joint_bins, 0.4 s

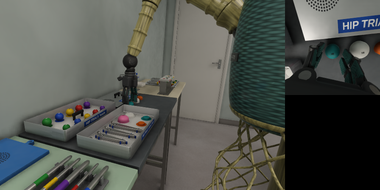R joints 129 19 2 114 -45 -20 62, 644 -320 37, -1 0 -100, -52 -85 0, 57. Torso joints 705. Base. Camera 403 613 320, 17 -95 -25, -98 -18 4

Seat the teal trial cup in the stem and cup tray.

122 126 127 126 128 133 128 131 128 128 128 128
